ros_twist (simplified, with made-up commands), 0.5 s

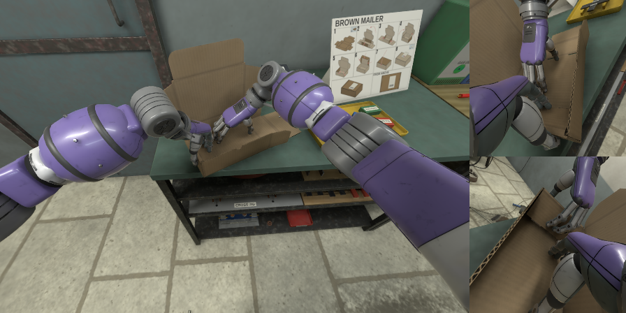R 610 -43 15, 16 6 -99, -28 96 2, 96, tips 16 -11 122, 21 106 124, 3 107 125, -13 107 122. L 509 60 45, -9 4 -99, -88 47 10, 54, tips 12 -15 126, 21 -78 127, 4 -90 125, -13 -97 122. Base. Head -5 51. Camera 157 -6 458, 63 -5 -77, -8 -100 0

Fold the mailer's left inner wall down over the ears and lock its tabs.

right_twist: {linear: {x: 0.000, y: 0.000, z: 0.000}, angular: {x: 0.00, y: 0.00, z: 0.00}}
right_gripper: {position: 0.096}
right_thumb: {thumb_x: 0.000, thumb_y: 0.000, thumb_z: 0.000}
right_index: {index_x: 0.000, index_y: 0.000, index_z: 0.000}
right_middle: {middle_x: 0.002, middle_y: -0.001, middle_z: -0.001}
right_ring: {ring_x: 0.000, ring_y: 0.000, ring_z: 0.000}
left_twist: {linear: {x: -0.015, y: 0.000, z: -0.011}, angular: {x: -0.01, y: -0.04, z: -0.24}}
left_gripper: {position: 0.047}
left_thumb: {thumb_x: -0.008, thumb_y: 0.034, thumb_z: 0.007}
left_index: {index_x: 0.000, index_y: 0.001, index_z: 0.003}
left_middle: {middle_x: 0.000, middle_y: 0.000, middle_z: 0.001}
left_ring: {ring_x: -0.002, ring_y: 0.004, ring_z: 0.000}
cmd_vel: {linear: {x: 0.000, y: 0.000}, angular: {z: 0.000}}
head: {pan: 0.00, tilt: 0.00}
